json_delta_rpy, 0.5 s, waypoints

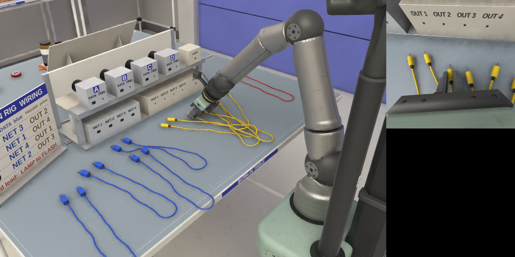R 592 -30 16, 60 13 -79, 20 -98 0, 13. Base. Camera -270 861 752, 58 -60 -54, -73 -68 -2

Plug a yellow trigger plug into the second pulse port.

{"arm": {"position": {"x": -7.1, "y": -1.2, "z": 14.0}, "rotation": {"roll": 0.1, "pitch": 0.1, "yaw": -0.9}, "grip": 0.00}, "base": {"forward": 0.0, "left": -0.4, "turn_left": 0.0}}
